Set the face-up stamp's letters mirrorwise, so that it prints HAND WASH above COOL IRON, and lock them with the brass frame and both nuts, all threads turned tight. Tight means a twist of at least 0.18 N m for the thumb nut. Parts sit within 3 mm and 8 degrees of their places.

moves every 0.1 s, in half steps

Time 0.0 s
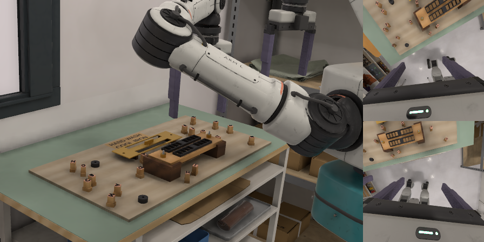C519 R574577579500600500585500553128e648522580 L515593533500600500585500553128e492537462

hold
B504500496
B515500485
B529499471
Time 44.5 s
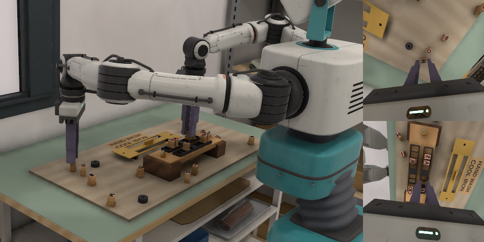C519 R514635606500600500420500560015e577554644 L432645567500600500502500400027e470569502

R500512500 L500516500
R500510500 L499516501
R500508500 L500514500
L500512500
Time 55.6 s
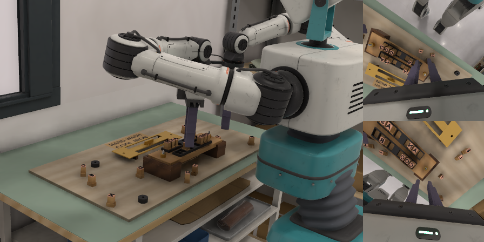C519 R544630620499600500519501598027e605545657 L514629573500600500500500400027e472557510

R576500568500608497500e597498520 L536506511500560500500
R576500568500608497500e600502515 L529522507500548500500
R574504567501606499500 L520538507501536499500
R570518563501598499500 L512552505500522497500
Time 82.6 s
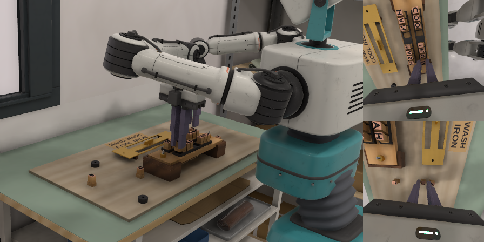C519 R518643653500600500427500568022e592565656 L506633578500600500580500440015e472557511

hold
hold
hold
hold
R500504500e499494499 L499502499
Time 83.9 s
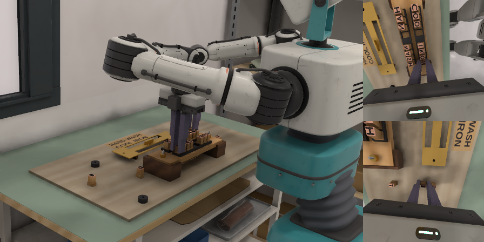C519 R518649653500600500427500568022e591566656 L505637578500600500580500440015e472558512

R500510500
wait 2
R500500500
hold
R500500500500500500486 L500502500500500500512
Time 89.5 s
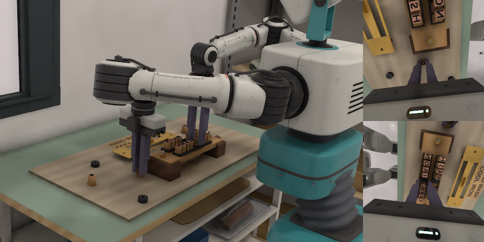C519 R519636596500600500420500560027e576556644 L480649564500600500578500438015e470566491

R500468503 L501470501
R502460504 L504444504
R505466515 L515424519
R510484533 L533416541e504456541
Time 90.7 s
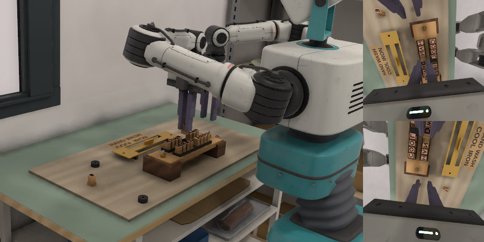C519 R530629633500600500420500560027e600555658 L511630602500600499580500440015e480555533

R512502538 L506530511
R505504518 L500520503
L499512499
R499502501
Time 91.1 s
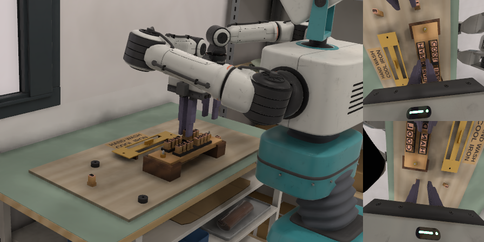C519 R531629637500600500420500560027e603556659 L511634602500600500580500440015e480557534

R500502500 L500500500
hold
hold
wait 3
L499502499
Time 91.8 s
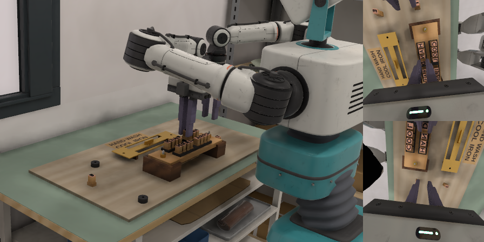C519 R531630637500600500420500560027e603556659 L511633602500600500580500440015e480557534

L499504499
L500506500
L500508500
L500510500
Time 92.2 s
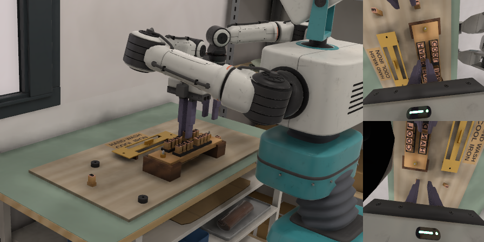C519 R531630637500600500420500560027e603556659 L511635602500600500580500440015e480558534

L500512500
L500510500
L500508500
hold
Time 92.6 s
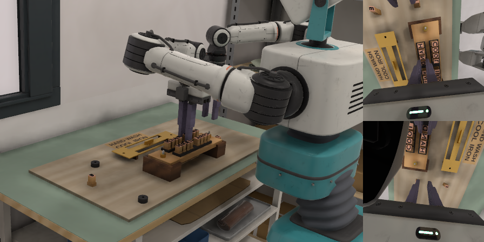C519 R531630637500600500420500560027e603556659 L511637602500600500580500440015e480559534

hold
L500502500500500500512
hold
hold
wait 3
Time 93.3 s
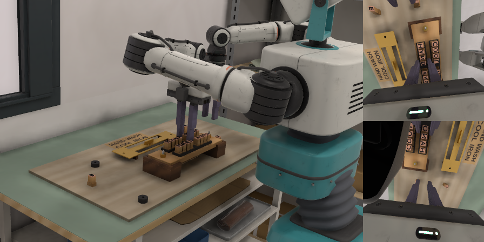C519 R531630637500600500420500560027e603556659 L511637602500600500580500440027e480559534

L500496500
L500486500
L497476500500500500509
L491470498500496500500
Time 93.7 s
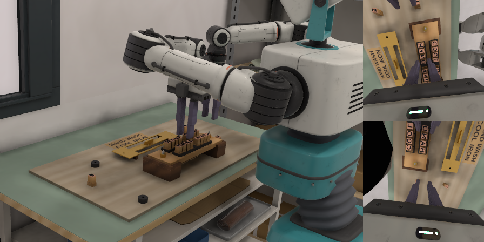C519 R531630637500600500420500560027e603556659 L510633602500600500580500440027e480558534

R499500499 L480470493500490500500
R491500498500494500500 L451480480500480500500e484488464
R481500494500482500527 L419492467500468500500e476492446
R454500483500458500500e457498482 L393500457500458500500e473498435
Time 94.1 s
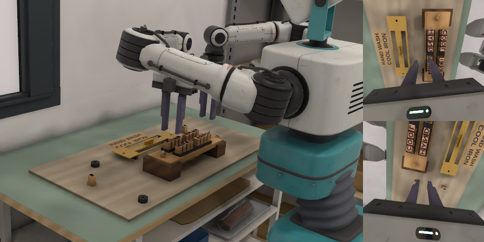C519 R528630636500600500414500551027e601556659 L497630597500600500590500456036e477556527

R426500471500432500500e429502468 L380502454500452500500e474504433
R403500461500410500500e408510455 L373500453500448500500e480506436
R390500458500398500500e398514440 L371502451500448500500e486504441
R386502456500392503500e396520428 L374506451499448501500
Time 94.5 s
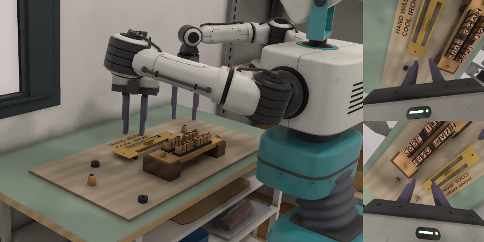C519 R506630628501600500401501484054e581558649 L469630586501600500600499494036e472557512

R386506456500394503500e402520414 L379512453499450501500
R396522460500404503500 L394532459499458501500
R412540466500416503500 L416554468500466500500
R439554478500442503500 L449566481501480501500
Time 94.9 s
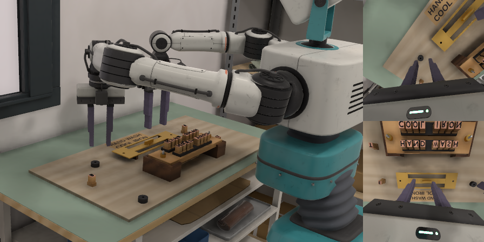C519 R486636619501600499433500425054e561565629 L448639578501600500597499524036e471561507

R467558489503470503500 L477566493500492503500
R486544498503488503500 L496546499
R496524502 L500524500
R499510501 L500508500
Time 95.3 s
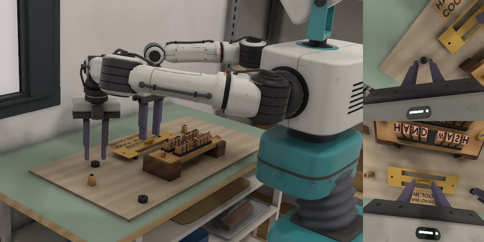C519 R483644619500600500440500420054e558571622 L447648577500600500597500526036e470566507

hold
L501500501500498500500
hold
hold
hold
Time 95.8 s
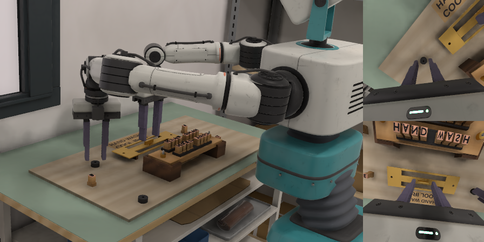C519 R483644619500600500440500420054e558571622 L447648577500600500596500526036e470567507

hold
R501502501
R500506503
R500508503
R500506500
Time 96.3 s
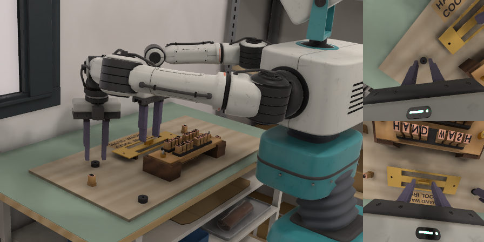C519 R483645619500600500440500420054e558572623 L447648578500600500596500526036e470567507

R500508500
R500510500
R499512499
R500512500
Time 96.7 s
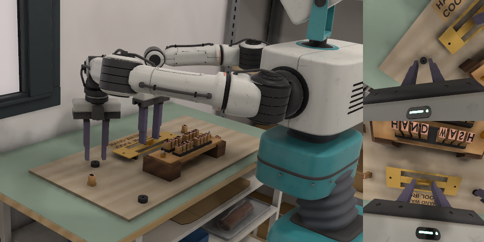C519 R483647619500600500440500420054e558573622 L447648578500600500596500526036e470567507

R500510500
R500506500
hold
hold
R500500500500500500476
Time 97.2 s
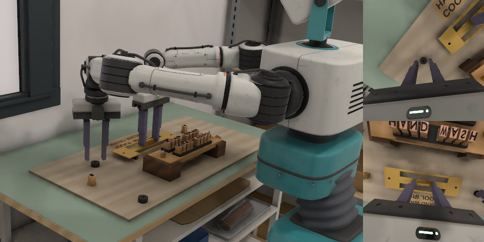C519 R483649619500600500440500420054e558574622 L447648578500600500596500526036e470567507

hold
hold
hold
hold
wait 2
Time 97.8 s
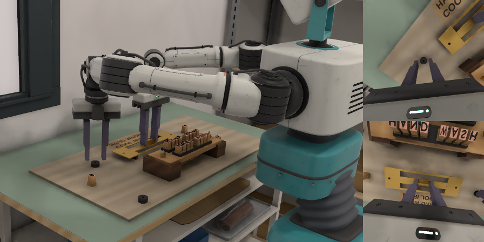C519 R483649619500600500440500420040e558574622 L447648578500600500596500526036e470567507

R500492500
R501480499
R514454491e511466523 Le500502500
R527432479e522452539
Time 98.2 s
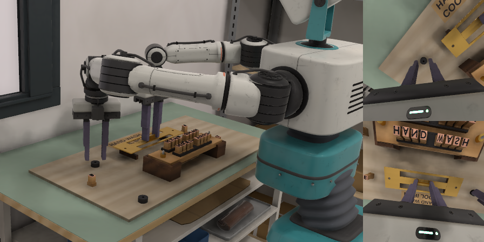C519 R485642617500600501440500420040e559570624 L447648578500600500596500526036e470567507

R550424462e535448553
R572430447e544450559
R587450436e550460555
R597472428e543472544 L500500500e500492500
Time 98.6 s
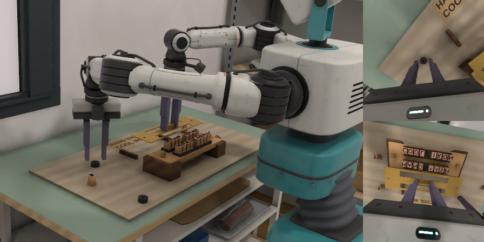C519 R501630605499600501440500420040e568560637 L447648577500600500596500526036e470567507

R586488435e530484530
R563496451e519490517
R535504473e509498508
R514506488e504500504
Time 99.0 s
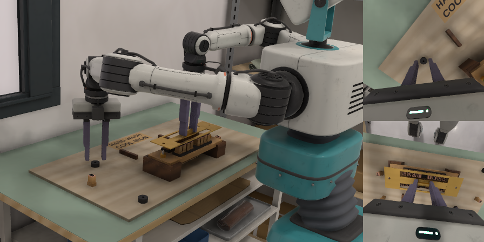C519 R513630596500600500440500420040e573557641 L447648578500600500596500526036e470566508

R503504497
R500502500
hold
R500500500
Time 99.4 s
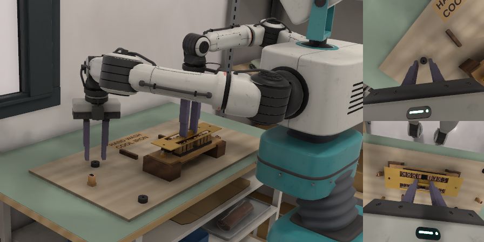C519 R513631596500600500440500420040e573558641 L447648578500600500596500526036e470566508

hold
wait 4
L500502500
R499500499 L501506501
R499502499 L501508501
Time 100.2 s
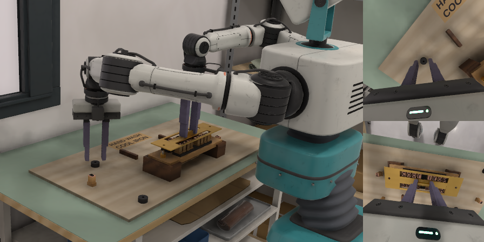C519 R513631596500600500440500420040e573558641 L447648578500600500596500526036e470566508

R500504500 L500506500
R500506500 L500508500
R501508499 L500512500
R501506499 L500512500
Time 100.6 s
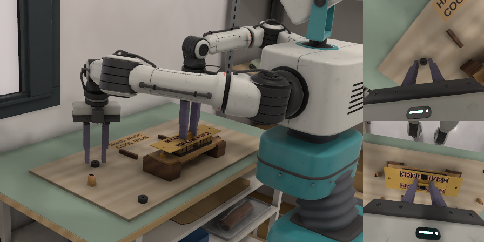C519 R513633596500600500440500420040e573559641 L447650578500600500596500526036e470567508

R500504500 L500512500
L500508500
L500506500
hold
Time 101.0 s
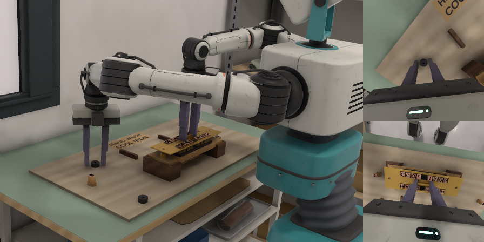C519 R513634596500600500440500420040e573559641 L447652578500600500596500526036e470568508

hold
hold
R500500500
R500504500
R500506500
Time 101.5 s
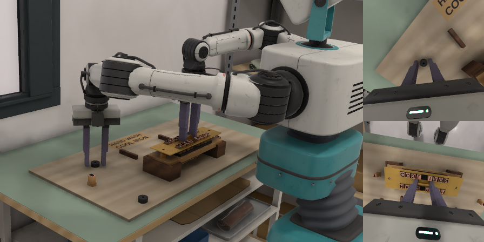C519 R513634596500600500440500420040e573560641 L447652578500600500596500526036e470568508

R500506500
R501508499
R501508499
R500506500
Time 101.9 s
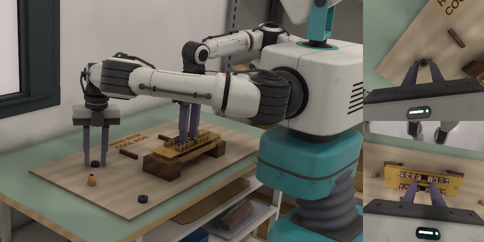C519 R513636596500600500440500420040e572561641 L447652578500600500596500526036e470568508

R500502500
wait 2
R500502500500500500510 L501500501500500500477
R500502500500500500508
L500500500
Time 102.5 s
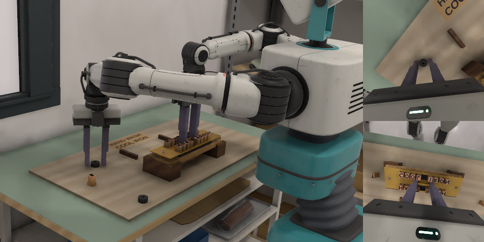C519 R513637596500600500440500420040e572561641 L447652578500600500596500526036e470568508

hold
hold
hold
R500492500 L500496500
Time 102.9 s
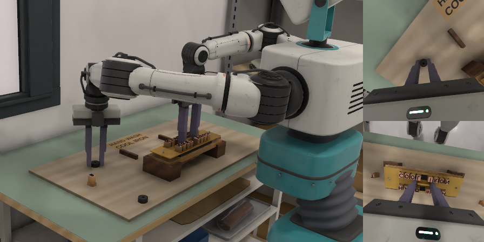C519 R513637596500600500440500420048e572561641 L447652578500600500596500526025e470568508

R500480500 L500490500
R501468501 L503470503
R501462501 L510442507500504500500
R509468511 L533422517500510500500
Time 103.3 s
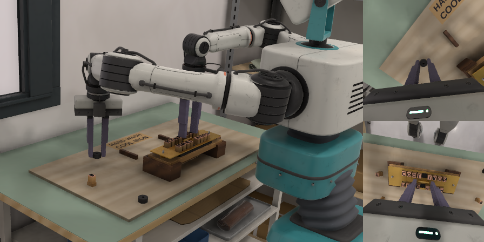C519 R513630597500600500440500420048e573559641 L448643579500600500597500524025e470565508

R524484530e530486524 L563416532500516500500e506456514
R545496554e553492543 L589428548500524500500e509458529
R566500579e578498560 L609452558499530499500e514470545
R580500596e600502566 L619474562499532499500e517480559
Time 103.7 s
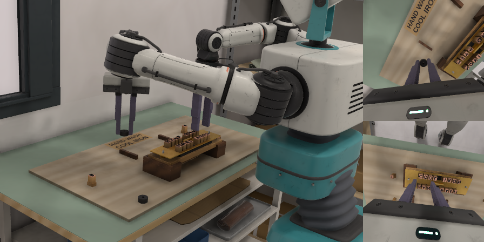C519 R525629610499600500440500420048e584557650 L469630590500600500600500505025e472557513

R586500602e611504559 L622490564500532500500
R589500602e619504550 L619498565501532499500
R589500602e617508538 L618502563501532499500
R588500603e620510528 L619502565501532499500
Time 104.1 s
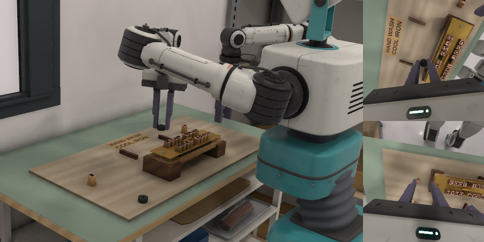C519 R544629633499600500440499420048e610558662 L496629604500600500598500480025e478555529

R589502604e616510515 L621500563500532500500
R585502600 L619500562500532500500
R577500591 L618500563501532499500
R562502572 L605502557501528499500
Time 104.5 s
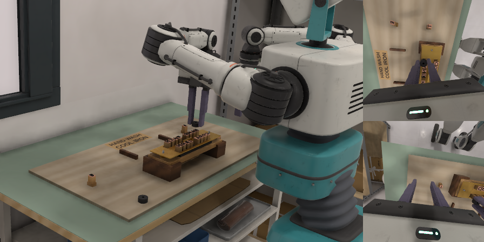C519 R562629654499600500440499420048e635561664 L522629618500600500590500457025e490556547

R539504546 L586506545501524499500
R517504523 L558510531501516499500e539504535
R503502508 L528516517501508499500
L507516507
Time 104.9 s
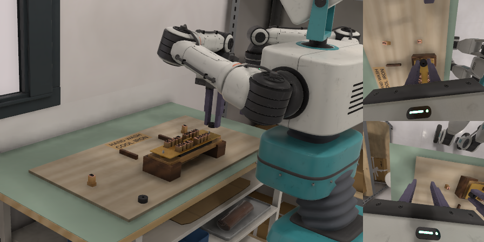C519 R566630658500600500440500420048e641563663 L533632623500600500586500448025e499558556

R500500500 L501512501
L499506499
L499504499
hold
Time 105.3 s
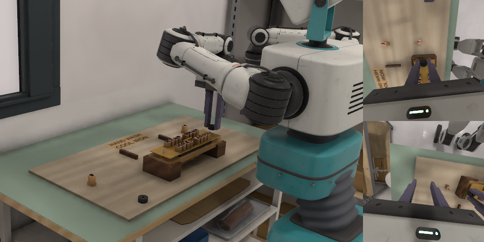C519 R566630658500600500440500420048e641563663 L533633623501600500586500448025e499559556

L500500500
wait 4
L498500496
L495500490
L491500486
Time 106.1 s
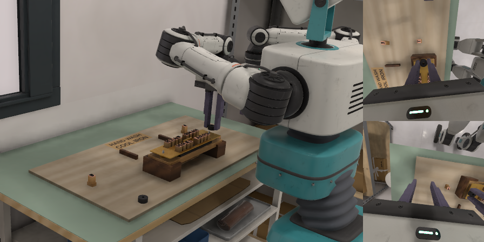C519 R566630658500600500440500420048e641563663 L532633622500600500586500448025e498559556

L491502486
L494502489
L497502492
L498502496
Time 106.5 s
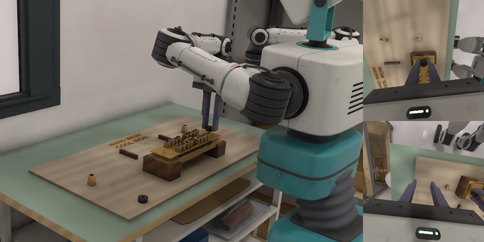C519 R566630658500600500440500420048e641563663 L531634620500600500586500448025e496559554

L499504499
L500506500
L500506500
L500506500
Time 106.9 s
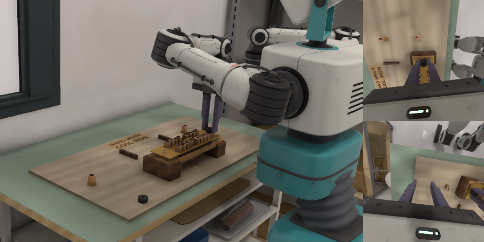C519 R566630658500600500440500420048e641563663 L531635620500600500586500448025e496559554

L500504500
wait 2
L500502500500500500510
L500502500500500500508
hold
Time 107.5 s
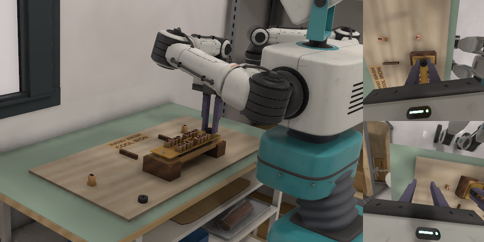C519 R566630658500600500440500420048e641563663 L531635620500600500586500448025e495559554

hold
hold
hold
L500494500
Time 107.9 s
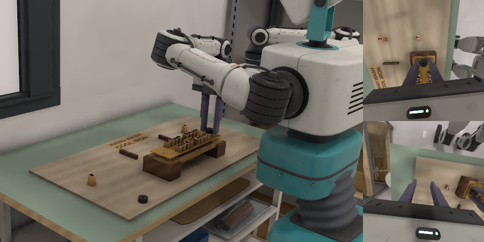C519 R566630658500600500440500420048e641563663 L531635620500600500586500448033e495560554

L500484500
L498476496501496501500
L495474488500490500500
L483482466500472500503
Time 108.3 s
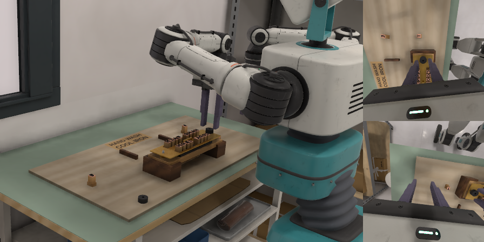C519 R566630658500600500440500420048e641563663 L530631618500600500589500454033e495557552

L467492438499444501500e458476448
L451498410500420500500e444472425
L445500391499404499500e435476401
L440500379499396499500e439480388
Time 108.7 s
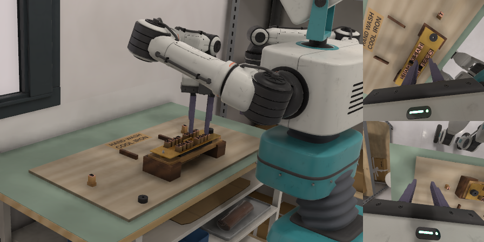C519 R566630658500600500440500420048e641563663 L519630597500600501599500515036e483552536

L438500377499392499500e447482377
L438500377499390499500e459486372
L439500380499392499500e470492368
L437500379497392500500e481498362
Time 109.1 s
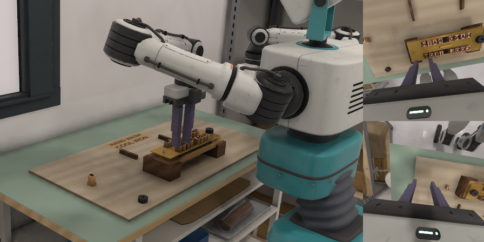C519 R566630658500600500440500420048e641563663 L506630570500600501556499583036e473549507

L436500377497392500500e495506359
L438504377499392499500e509518355
L438508377499392499500
L442522386497398500500
